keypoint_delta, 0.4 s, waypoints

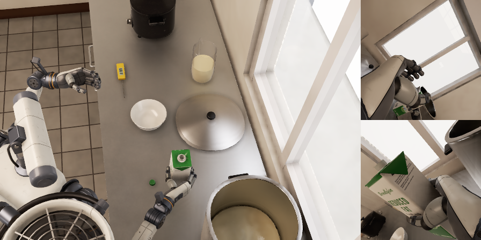R 55 1503 820, -11 13 99, 99 -1 11, 62, tips 16 11 125, 20 87 125, 3 87 125, -13 87 122, -28 90 109. L -272 1249 1011, 70 -16 -70, -70 3 -71, 43, tips 15 -18 125, 21 -76 125, 4 -76 125, -12 -77 122, -27 -79 109. Camera 1764, 3 82 57, 100 -4 0

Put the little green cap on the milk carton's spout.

R520574492474531473438535494t503546486i500470496m501483497r500496500l501500500 L500500500496500496503499503t500500500i500500500m500500500r500500500l500500500
